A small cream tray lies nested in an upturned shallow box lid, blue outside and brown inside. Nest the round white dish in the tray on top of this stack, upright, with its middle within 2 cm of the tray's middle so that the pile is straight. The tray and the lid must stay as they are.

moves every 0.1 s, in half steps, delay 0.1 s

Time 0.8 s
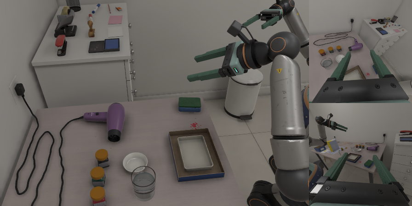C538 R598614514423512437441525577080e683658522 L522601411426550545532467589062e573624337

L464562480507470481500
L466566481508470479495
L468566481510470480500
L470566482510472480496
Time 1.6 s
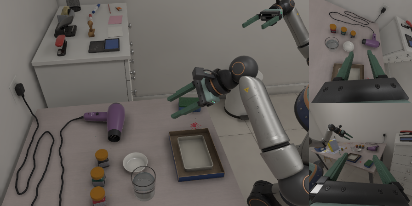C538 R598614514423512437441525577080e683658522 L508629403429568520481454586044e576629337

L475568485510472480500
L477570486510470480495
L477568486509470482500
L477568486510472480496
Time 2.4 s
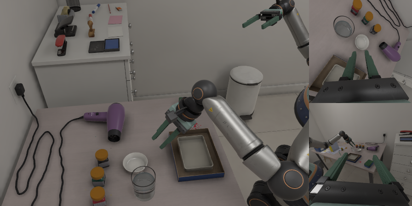C538 R598614514423512437441525577080e683658522 L497660398448586504433457561026e572633343

L482562491508474484500
L483556493506476485500
L486544496506480487500
L492532498505486491500
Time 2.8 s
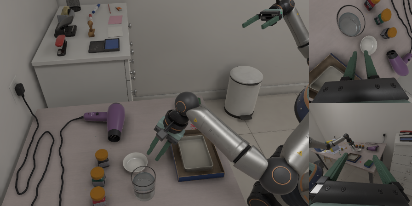C538 R598614514423512437441525577080e683658521 L493673396459591500418463544022e570638350

L494520498503492495500
L496510499
hold
L500500500
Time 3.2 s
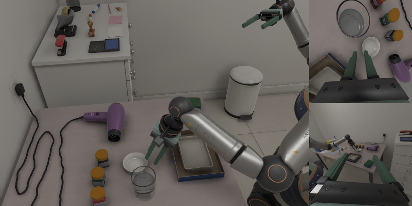C538 R598614514423512437441525577080e683658521 L492677396463593500415466539022e569639353

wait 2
L493512502500498500500
L484526504
L482534506
L482534504
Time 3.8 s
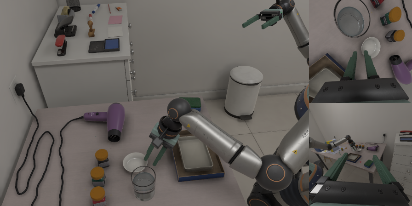C538 R598614514423512437441525577080e683658521 L491680396463593500414466539022e569640354

L487528501
L490522499
L494514500
L498508501
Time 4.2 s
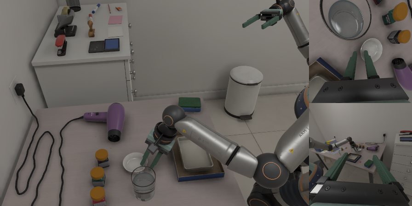C538 R598614514423512437441525577080e683658521 L488686396463593500414466539022e569641357

hold
hold
L500500500500500500478
hold
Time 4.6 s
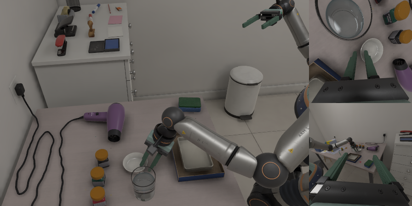C538 R598614514423512437441525577080e683658521 L487687397463593500414466539022e569642357

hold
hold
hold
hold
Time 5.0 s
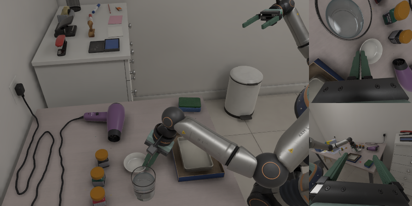C538 R598614514423512437441525577080e683658521 L487687397463593500414466539003e569642357

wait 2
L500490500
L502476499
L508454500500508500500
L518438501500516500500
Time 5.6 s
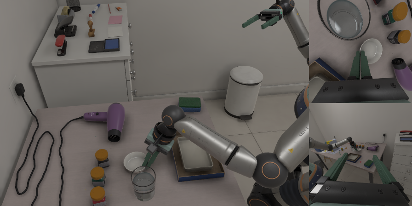C538 R598614514423512437441525577080e683658521 L488685396463593500414466539003e568641357

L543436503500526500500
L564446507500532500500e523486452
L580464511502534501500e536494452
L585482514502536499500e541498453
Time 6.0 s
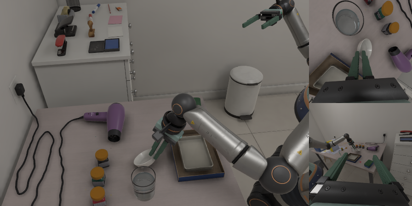C538 R598614514423512437441525577080e683658522 L496672397463593506423465553008e570637349

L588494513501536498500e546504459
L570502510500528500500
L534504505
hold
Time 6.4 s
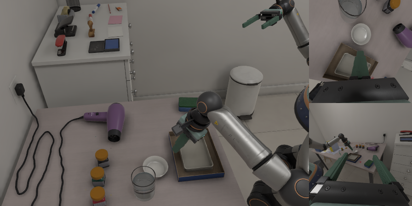C538 R599614514423512437441525577080e683658522 L513669400465592516438464570000e580637340

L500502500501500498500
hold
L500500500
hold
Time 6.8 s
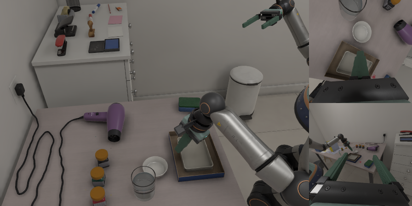C538 R598614514423512437441525577080e683658522 L514670400466592516439465571000e580638340

L497500495500500500511
L491502485500498500500
L483508471498494499519
L473516454498490499500
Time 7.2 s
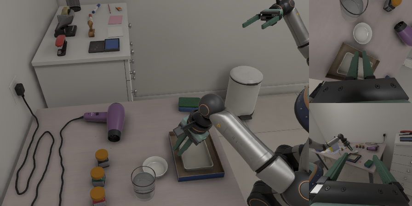C538 R598614514423512437441525577080e683658522 L513670398466592516438465570015e580638339

L469522446498488499500
L474528458498488499500
L481526476498492499500
L490518489500496500500
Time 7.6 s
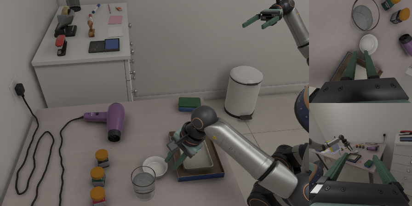C538 R598614514423512437441525577080e683658522 L508675388465593512432466565022e582638338

L495508497500498500500
hold
hold
hold
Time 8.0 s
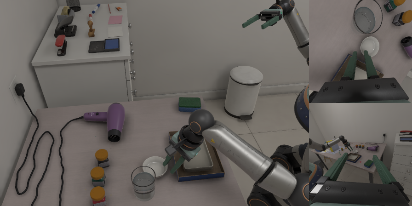C538 R598614514423512437441525577080e683658522 L506677388465593511431466564022e582638338

L495512503
L488526505
L486536507
L486536507
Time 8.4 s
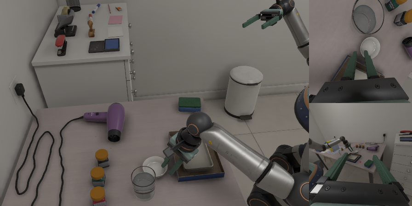C538 R598614514423512437441525577080e683658522 L505680388465593511431467565022e582639339

L488532505
L491524502
L494514500
hold
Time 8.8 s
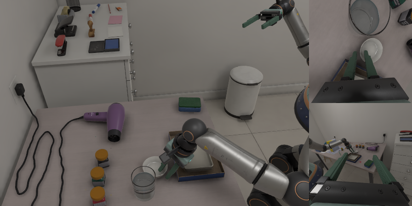C538 R598614514423512437441525577080e683658522 L502687389465593511431467565022e581640341

L499502502
L500500500500500500478
L500500500
hold
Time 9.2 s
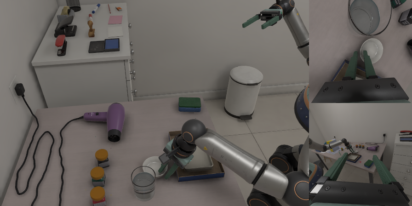C538 R598614514423512437441525577080e683658522 L502687389465593511431467565013e581641341

hold
hold
hold
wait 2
L500492500
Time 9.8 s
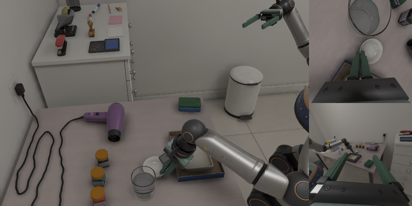C538 R598614514423512437441525577080e683658522 L502687389465593512431466564004e581641341

L502478501
L503454503500504500500
L513438506501510502500e497484489
L532436513502518501500e508490486
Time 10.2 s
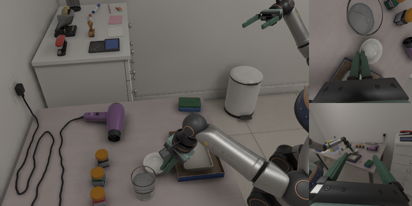C538 R598614514423512437441525577080e683658522 L503680390465593512433466566004e580639341

L552442522502522501500
L568462531502522501500
L578484533500522500500
L580502536502522501500
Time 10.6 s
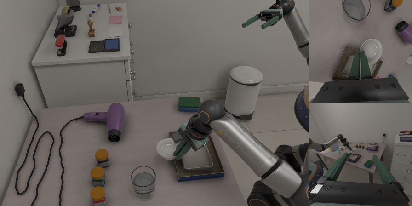C538 R598614514423512437441525577080e683658522 L515670395467592518444465575004e583637337

L576516535502522501500
L566526530502520501500
L552532524502516499500
L537532516
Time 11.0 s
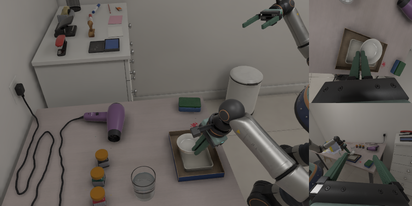C538 R598614514423512437441525577080e683658522 L531674402469592524457464583004e591641335

L522528510500504500500
L511518505
L505508503
L502504501
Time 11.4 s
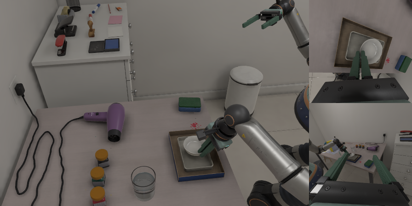C538 R598614514423512437441525577080e683658522 L535679404470592525459464584004e596643335

hold
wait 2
L500502500
L498506499
L497510497501500498500
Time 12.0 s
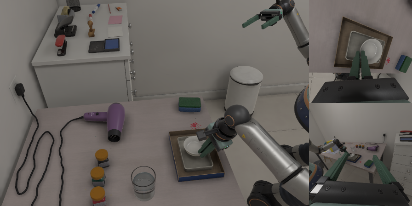C538 R598614514423512437441525577080e683658522 L535679404470592525459464584004e596643335

L497510497
L498510499502500499500e507510506
L500510500
L500510500
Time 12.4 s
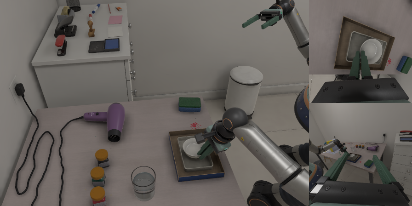C538 R598614514423512437441525577080e683658522 L534682403472592526459464584004e597644335

L500512500
L500512500
L500510500
L500508500
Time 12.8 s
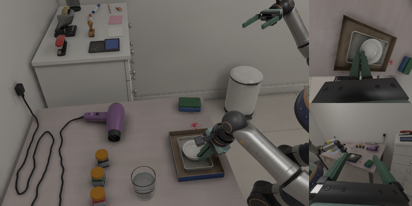C538 R598614514423512437441525577080e683658522 L534684403472592526459464583004e598645335

L500506500
L500506500
L500504500
L500500500
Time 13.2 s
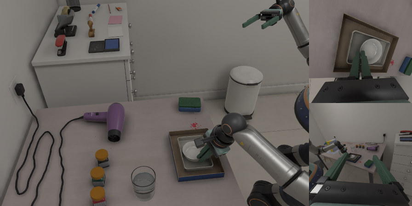C538 R598614514423512437441525577080e683658522 L534686403471592526459464583004e598645335

hold
hold
hold
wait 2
L500500500500500500512
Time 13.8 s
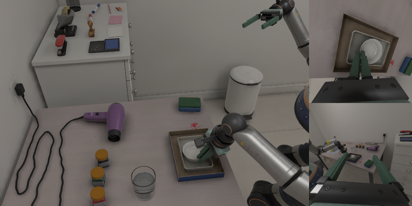C538 R598614514423512437441525577080e683658522 L534686403471592526459464583004e598645335

hold
hold
hold
hold
L502492499
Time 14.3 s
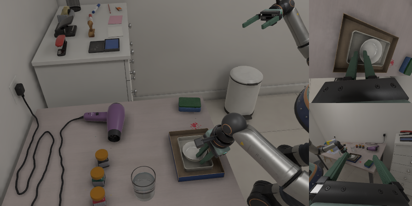C538 R598614514423512437441525577080e683658522 L534686403471592526459464583016e598645335

L508478494500500500514
L513450489
L517420484498500499539
L517404482
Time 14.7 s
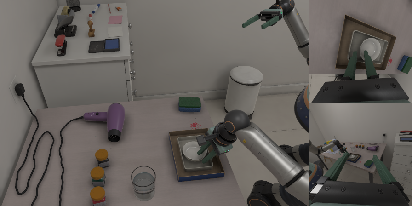C538 R598614514423512437441525577080e683658522 L536680402471592526459463583026e598644334

L514406485500500500540
L510430492501500498536
L505458497
L501484498
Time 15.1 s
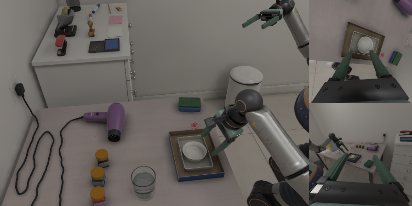C538 R599614514423512437441525577080e683658522 L539661399471592526459464584062e594639332

L500494500
hold
hold
hold
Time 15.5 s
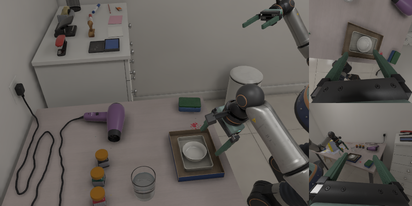C538 R598614514423512437441525577080e683658522 L539659399472593526458464584080e592638332

hold
hold
hold
hold
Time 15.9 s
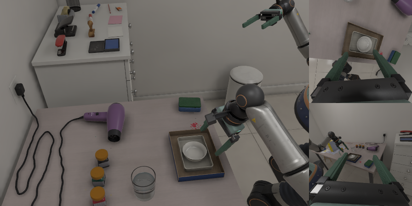C538 R598614514423512437441525577080e683658522 L539659399472593526458464584080e592638332

hold
hold
hold
hold
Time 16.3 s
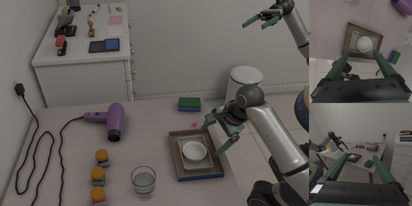C538 R598614514423512437441525577080e683658522 L539659399472593526458464584080e592638332

done
